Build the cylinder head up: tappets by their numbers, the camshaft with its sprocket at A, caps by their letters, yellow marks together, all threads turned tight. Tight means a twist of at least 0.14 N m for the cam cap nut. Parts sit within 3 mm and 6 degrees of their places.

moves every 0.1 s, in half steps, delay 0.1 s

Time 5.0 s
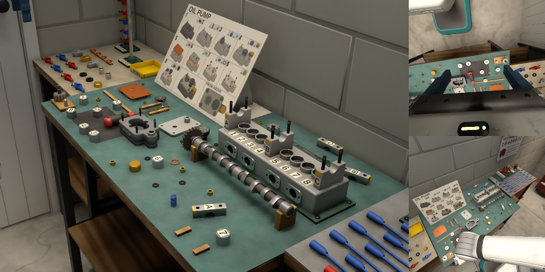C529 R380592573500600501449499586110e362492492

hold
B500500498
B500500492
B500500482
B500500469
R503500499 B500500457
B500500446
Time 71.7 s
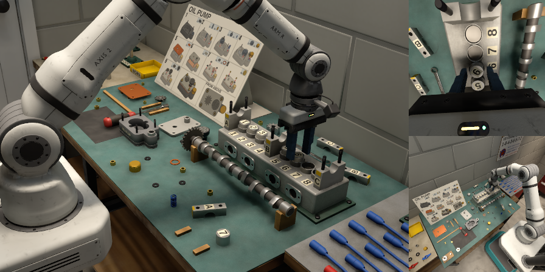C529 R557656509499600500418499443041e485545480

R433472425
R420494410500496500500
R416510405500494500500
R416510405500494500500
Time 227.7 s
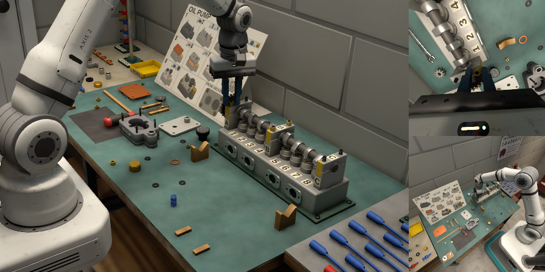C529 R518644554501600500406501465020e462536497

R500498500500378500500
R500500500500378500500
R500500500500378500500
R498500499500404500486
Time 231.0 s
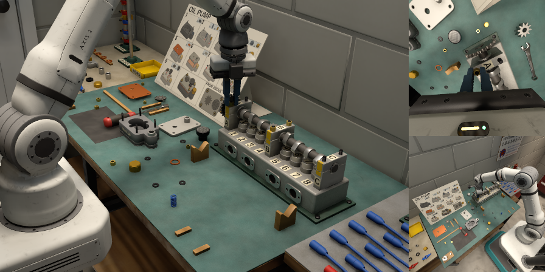C529 R517644554500600501600500510014e462536497

hold
hold
R500500500
R500500500500502500510
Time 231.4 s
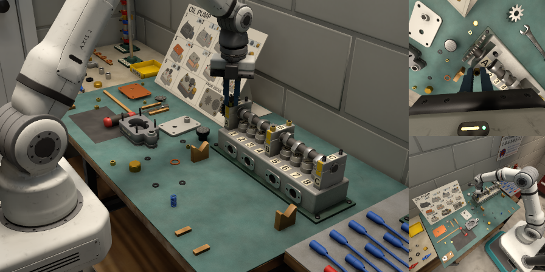C529 R517644554500600501599500487014e462536497

R500500500500502500507
hold
hold
R498490499500498500500
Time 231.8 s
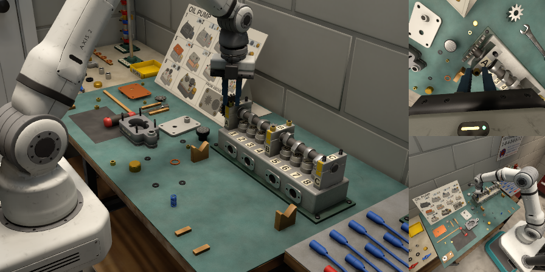C529 R518644554500600501599500486021e462536497

R498476499
R482464495500482500500
R455460488500454500500
R428474479500430500503
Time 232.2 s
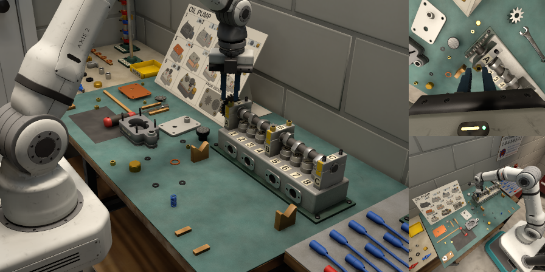C529 R515639553500600501600500495021e460534495

R414498474500416500500
R410518474500410500500
R409524476499408502500
R408522473499408502500
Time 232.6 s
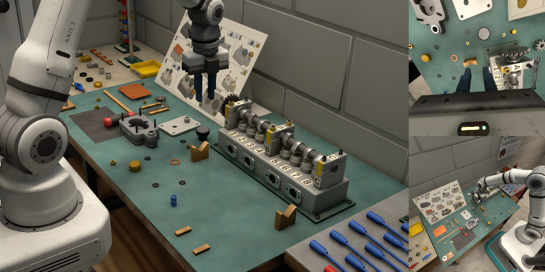C529 R498639548500600501585499553024e450527490

R408522473499406502500
R408522473500406500500
R408522473500408500500
R408522473499408502500
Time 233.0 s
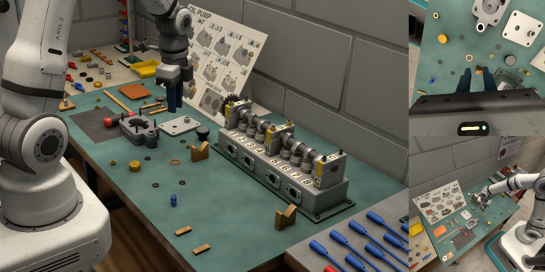C529 R481644543500600500541500591024e441523485

R408524473499408502500
R408524473499408502500
R408522473500408500500
R410528474500408500500
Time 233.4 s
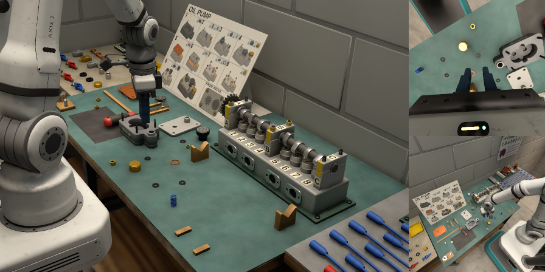C529 R459649537500600500469500595024e433521482

R413540476499410502500
R428556479499424502500
R449570485501448503500
R471568492501470503500
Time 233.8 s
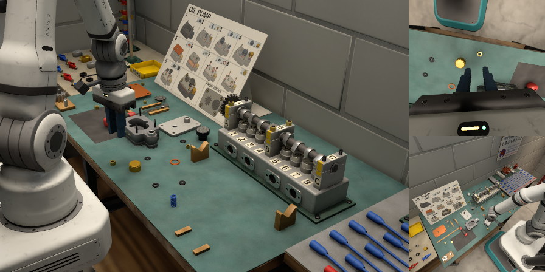C529 R443659532501600500421500562024e429520483

R488556496
R496534498500498500500
R498514499
hold
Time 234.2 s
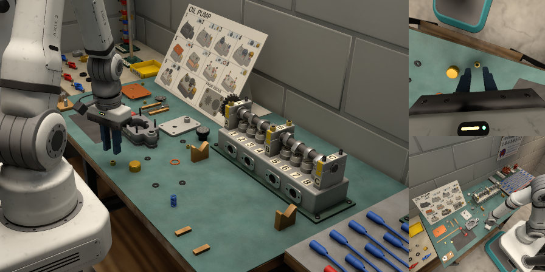C529 R440669531500600500416500554024e431525494

hold
hold
R500510500
R500520500
R498532499500498500500
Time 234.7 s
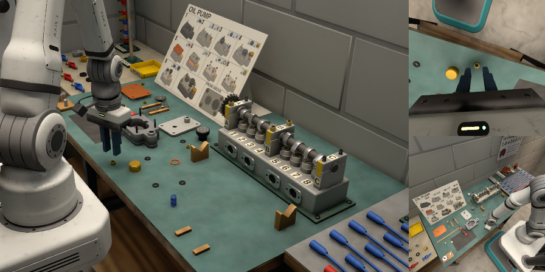C529 R440670531500600500416500555024e431525495

R499538497
R499532497
R500522500500500500483
R500510500
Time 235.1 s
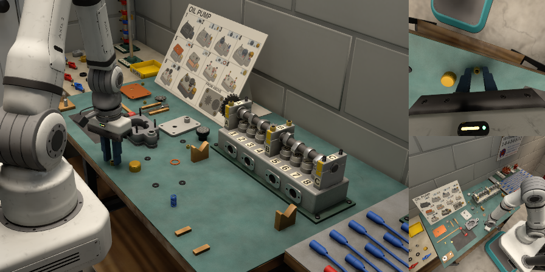C529 R440677531500600500416500554024e433529503

hold
R500500500
hold
hold
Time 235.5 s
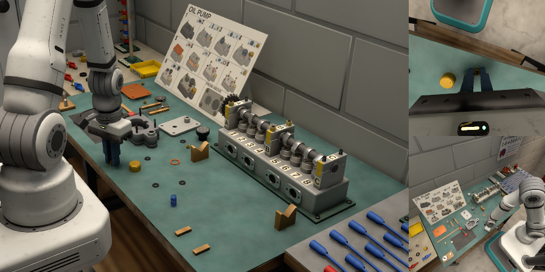C529 R440678531500600500416500554013e433530504

R500498500
R500484500
R502466501
R506440501500498500500
R513422505500492500500
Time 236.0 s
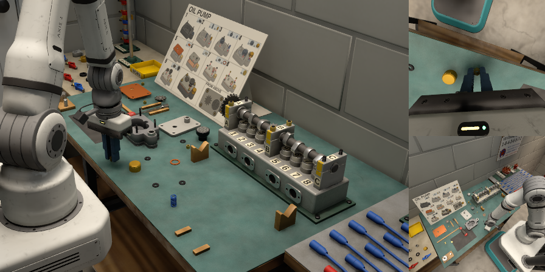C529 R440673531500600500416500554012e432528501

R529412510500482500500
R546412515500474500500
R569422524500462500500
R586434529498450499500
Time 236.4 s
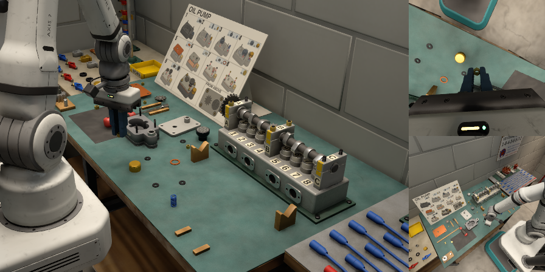C529 R448655533500600501409499541012e430521484

R601450536498440499500
R609462538498434499500
R615470539501432498500
R617472540501430498500
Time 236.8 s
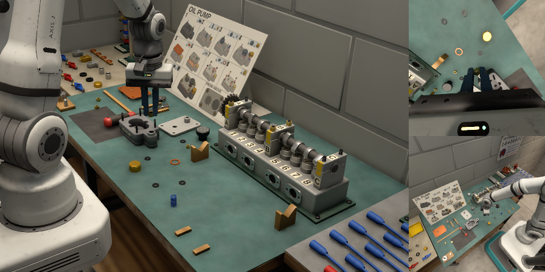C529 R469645541500600500400500499012e435521482

R617470540501430498500
R616470542501430498500
R617470540501430498500
R615470539500430500500
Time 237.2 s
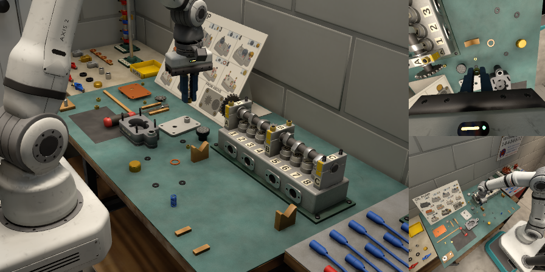C529 R493639549500600501413500451012e445525488

R615470539500430500500
R614472541501432498500
R609476538501436498500
R597484534501442498500
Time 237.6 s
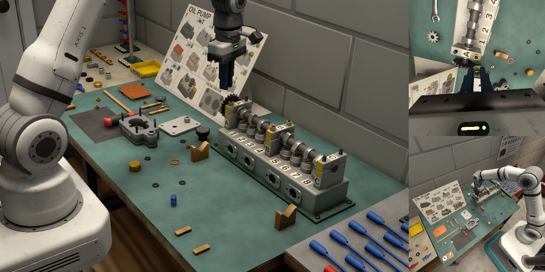C529 R516633557500600501447500415012e457533495

R563504521501460498500
R529522510501482498500
R506518501500494500500
hold
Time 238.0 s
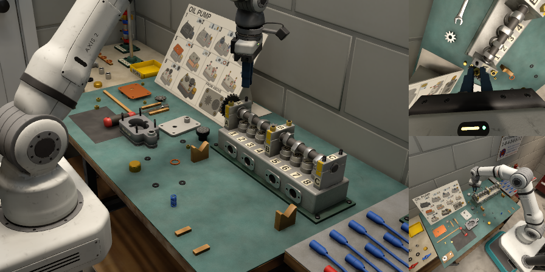C529 R528634561500600501468501405012e466540500

R500500500
hold
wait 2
R501510498
R501520498
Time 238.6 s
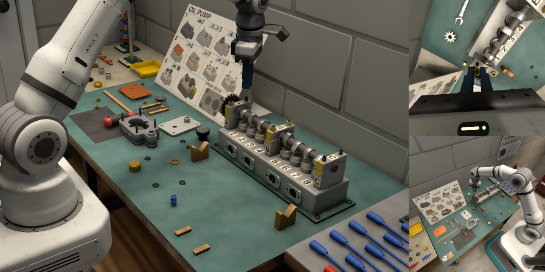C529 R528635561500600501469501405012e467541500

R501528498
R500526500
R500522500
R500518500
